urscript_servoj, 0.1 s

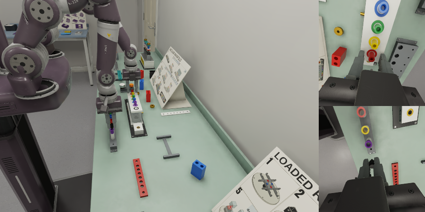R joints 2 31 25 133 0 -9 -86, 289 -197 933, 0 0 -100, 99 -11 0, 12. L joints -12 24 60 66 0 31 -84, 445 107 921, 0 0 -100, -99 10 0, 36. Torso joints 809. Base. Camera 241 -871 1436, 30 79 -53, 94 -34 4
servoj([0.0329, 0.5413, 0.4280, 2.3206, 0.0004, -0.1533, -1.4988]) # right
rq_move(221) # right
servoj([-0.2095, 0.4120, 1.0481, 1.1485, -0.0015, 0.5325, -1.4605]) # left
rq_move(158) # left
set_torso([0.809])
set_base([0.000, 0.000, 0.0000])

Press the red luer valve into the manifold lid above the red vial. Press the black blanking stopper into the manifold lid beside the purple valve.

servoj([-0.0922, 0.5659, 0.3840, 2.2310, 0.0269, -0.0449, -1.4020]) # right
rq_move(255) # right
servoj([-0.1749, 0.3550, 1.0300, 1.1817, -0.0017, 0.5745, -1.4458]) # left
set_base([0.000, 0.000, 0.0001])
